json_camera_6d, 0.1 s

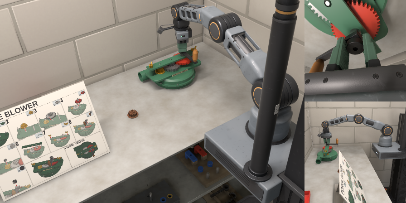R 144 -262 1700, 8 78 62, -7 -62 79, 28. Base. Camera 1015, -7 -78 -62
{"arm": {"position": [0.144, -0.262, 1.700], "rotation": [-0.995, 0.103, -0.007, -0.069, -0.615, 0.785], "gripper": 0.028}, "base": [0.000, 0.000, 0.000]}

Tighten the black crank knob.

{"arm": {"position": [0.144, -0.261, 1.701], "rotation": [-0.921, -0.184, 0.343, 0.382, -0.596, 0.706], "gripper": 0.000}, "base": [0.000, 0.000, 0.000]}
